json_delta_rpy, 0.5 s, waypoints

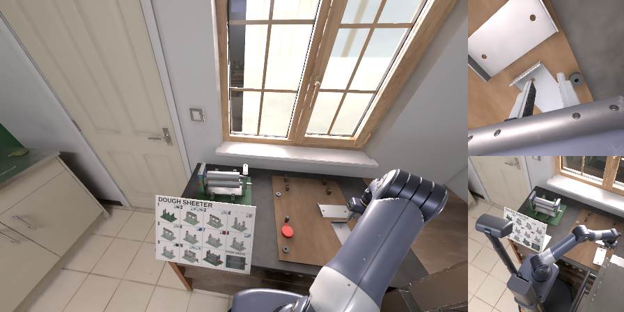R 498 -382 87, 0 1 -100, -23 -97 -1, 37. Base. Camera 27 161 798, 78 8 -61, 10 -99 0

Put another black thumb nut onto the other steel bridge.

{"arm": {"position": {"x": -49.7, "y": -45.1, "z": -17.6}, "rotation": {"roll": -0.3, "pitch": -0.2, "yaw": 9.2}}, "base": {"forward": 0.0, "left": 0.1, "turn_left": 0.0}}
